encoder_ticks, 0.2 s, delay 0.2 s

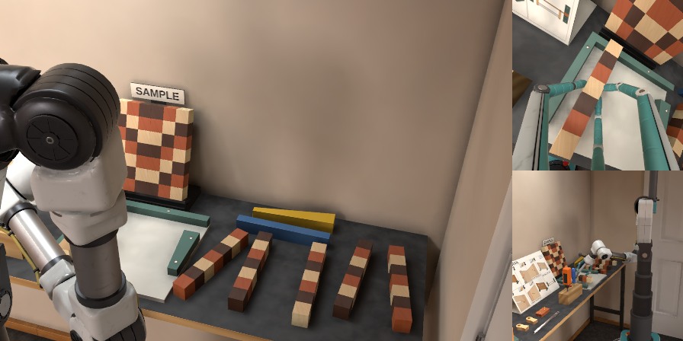R joints 0 3 -46 111 -28 -89 146, 477 -36 67, 56 -13 -82, -24 -97 0, 31, tips 0 -31 200, 13 10 199, -14 10 199. Torso joints 490. Base. Camera -566 -449 878, 85 2 -53, 4 -100 2
2045,2084,1526,3308,1731,1034,3706,31,0,-31,200,13,10,199,-14,10,199,490,0,0,2048

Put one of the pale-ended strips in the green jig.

2045,2099,1525,3262,1738,1083,3730,16,0,-9,195,12,-5,196,-13,-5,196,491,0,0,2048
